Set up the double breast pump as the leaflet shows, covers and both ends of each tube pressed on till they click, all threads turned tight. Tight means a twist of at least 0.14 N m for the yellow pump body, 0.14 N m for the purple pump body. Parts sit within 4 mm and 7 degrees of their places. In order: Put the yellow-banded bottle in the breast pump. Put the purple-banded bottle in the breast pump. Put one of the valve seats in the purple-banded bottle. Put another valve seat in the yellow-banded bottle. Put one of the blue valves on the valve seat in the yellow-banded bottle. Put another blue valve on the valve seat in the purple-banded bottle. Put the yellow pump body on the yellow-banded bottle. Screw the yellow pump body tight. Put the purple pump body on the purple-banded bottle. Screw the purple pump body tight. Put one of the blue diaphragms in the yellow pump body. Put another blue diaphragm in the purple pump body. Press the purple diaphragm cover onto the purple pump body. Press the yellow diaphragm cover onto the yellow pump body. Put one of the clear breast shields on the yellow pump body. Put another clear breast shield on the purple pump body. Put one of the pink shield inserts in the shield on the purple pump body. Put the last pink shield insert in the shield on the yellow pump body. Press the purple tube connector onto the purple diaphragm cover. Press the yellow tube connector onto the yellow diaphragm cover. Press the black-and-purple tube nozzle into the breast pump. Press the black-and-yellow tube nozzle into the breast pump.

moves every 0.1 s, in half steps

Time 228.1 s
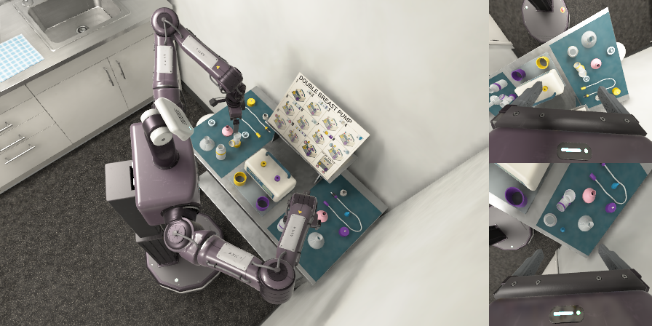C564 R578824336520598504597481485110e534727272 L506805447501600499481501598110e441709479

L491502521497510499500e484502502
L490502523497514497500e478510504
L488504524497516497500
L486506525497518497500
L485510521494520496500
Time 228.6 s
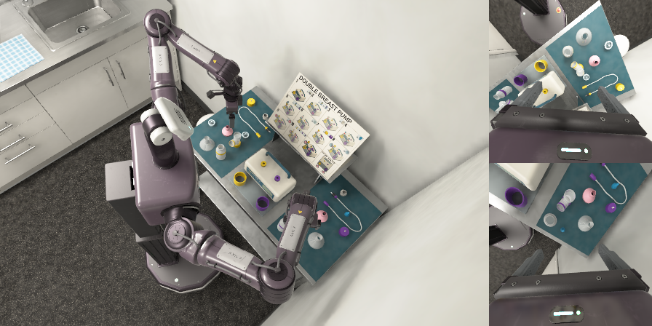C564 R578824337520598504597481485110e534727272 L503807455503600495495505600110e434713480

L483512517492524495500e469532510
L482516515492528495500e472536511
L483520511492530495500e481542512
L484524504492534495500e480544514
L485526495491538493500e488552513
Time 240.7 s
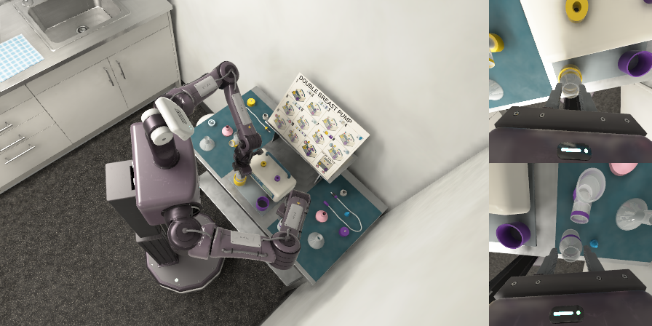C564 R570868352500600500580500440050e544755297 L519865411500600500540500408032e494760471

hold
hold
R497484499 L498482501
R496458501 L497452503
R487436511 L496430517501502497496
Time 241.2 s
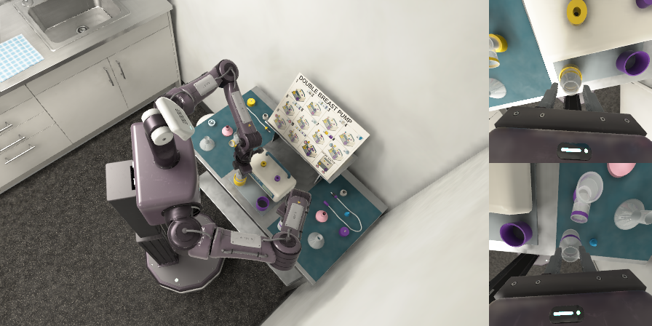C564 R570864353500600500580500441032e544753296 L519861411501600500540500408048e493758472

R472424526 L495424543500506496500
R457430545 L493436569500506496500
R444450560e504476533 L492460591500506496500
R436468568 L495482603502506493500e408482544
R436478572 L498494606502506493500e408486534
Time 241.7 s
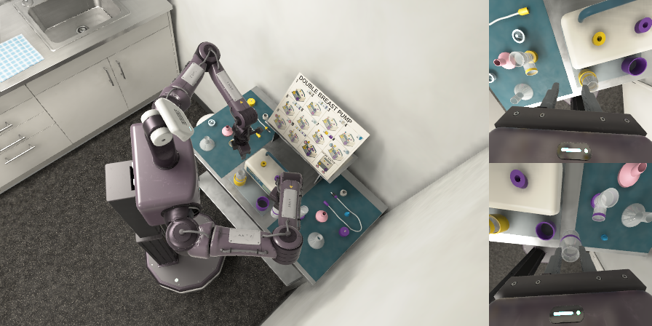C564 R558848366500600500580500441032e544745301 L517847431506600501535498406044e472749485

R440490566 L506498603502506495500e420494527
R446502555 L513500600502506495500e434498517
R461506537 L523500598502506495500
R480506514 L533500597502506495500
R494504502 L541500594502506493500
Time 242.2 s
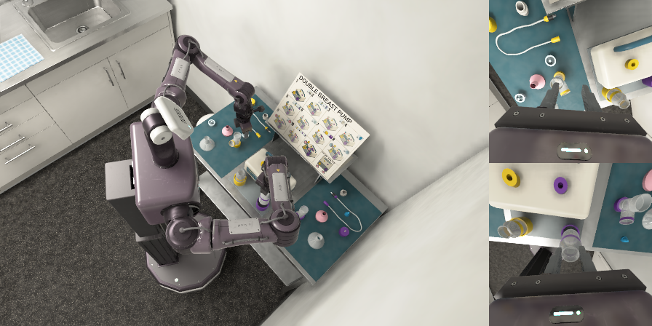C564 R546848379500600499580499440032e544747312 L522847461511599501529498404044e454748489

R499504498 L547500589503506492500
L552500589504506494500
L554500589502506495500
L557504585502506493500
L558510583503506492500e548498492
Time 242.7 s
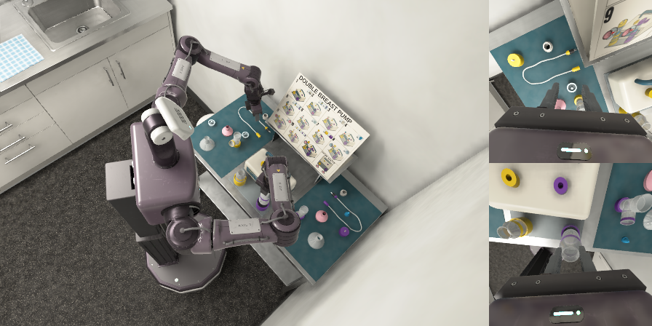C564 R546849379500600500580500441032e544747313 L537848486517599502523498403044e458749489

L556522579503506492500
L554536573504506494500
L544558562504506494500
L536576548503506492500
L521584533502506495500
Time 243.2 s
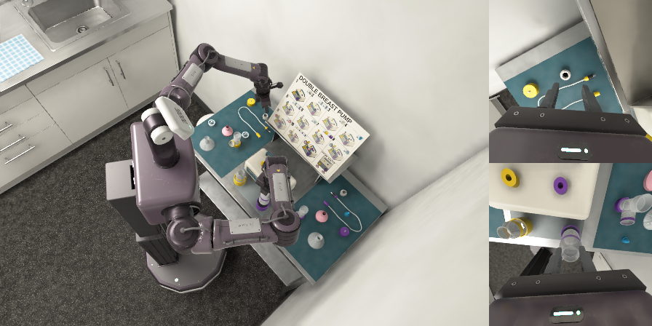C564 R546849379500600500580500441032e544747313 L551862506523597503517499402044e473754484

L510578515502504495500
L503558503502502495500
L499530496
L497508497
hold
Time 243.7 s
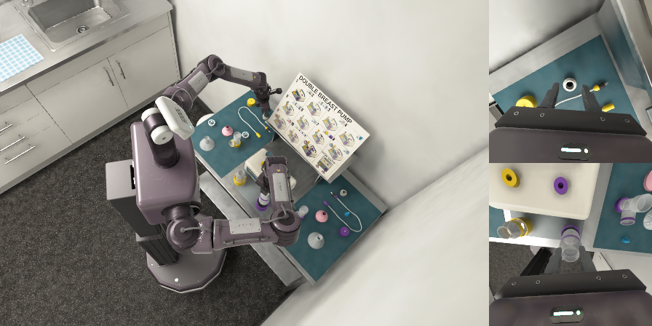C564 R546849379500600500580500441032e544747312 L553875509525597503515500401044e479763480

hold
hold
hold
hold
R496500495 L496498495
L496496495
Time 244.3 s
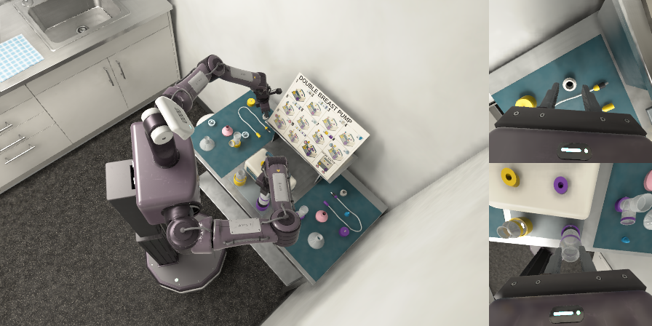C564 R546849379500600500580500441032e544747312 L553875509525597503515500401044e479763480

R499498496
L499496496
hold
hold
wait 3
R499518498 L496516500502502499500
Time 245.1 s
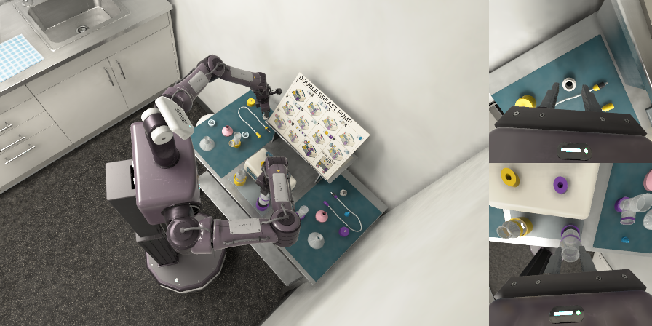C564 R546849379500600500580500441032e544747312 L553875509525597504515500401044e479763480

R499536498503500501500 L496536501
R497532499 L497538499
R500518496 L499526496
R497512497 L497512497
R497512497
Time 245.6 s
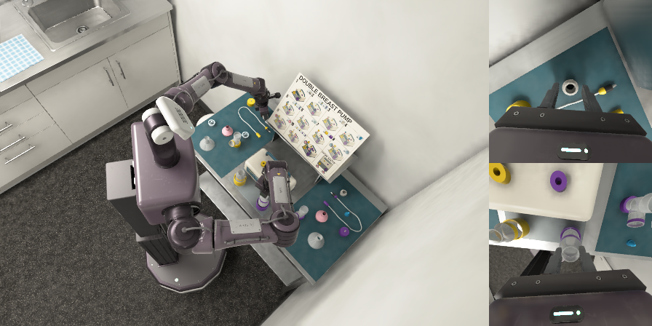C564 R546856379499600501580501441032e544751313 L553884509525597504514500401044e482769477

R497514497
R499518496
R499526498 L499496498
R499530498
R497528499
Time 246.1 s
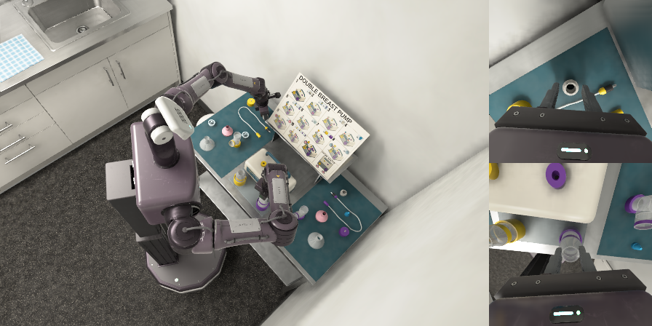C564 R546863379499600501580501441033e543755315 L553883509525597504514500401044e482769477

R497522497
R499514496
R499506496
R497502497
hold
hold
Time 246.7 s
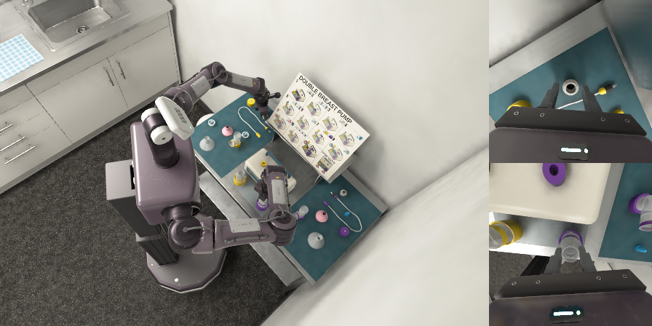C564 R546866379500600501580501440032e543757315 L553883509525597504514500401044e482769477

R499500498500500500516 L497498497500500500469
hold
hold
L499496496
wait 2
R497498497
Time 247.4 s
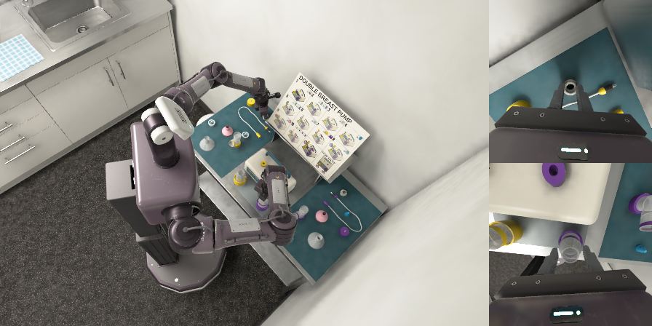C564 R546866379499600501580501440048e543758316 L553883509525597504514500401023e482769477

hold
R499480496 L496480495
R500450494 L496448495500504500500
R502426478500500496500 L492420490500508500500
R506418450503500490500 L483404479500512500500
